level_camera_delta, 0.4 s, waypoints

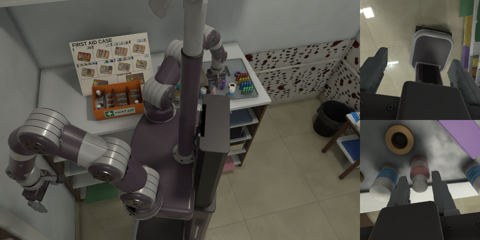R 215 1093 1069, 0 100 -1, 98 1 22, 35. L -458 955 372, 0 100 0, 11 0 99, 94. Base. Camera 1168, 2 80 61, 100 -2 0

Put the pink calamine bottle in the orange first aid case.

R500495500501499500475 L500500501 B501500500
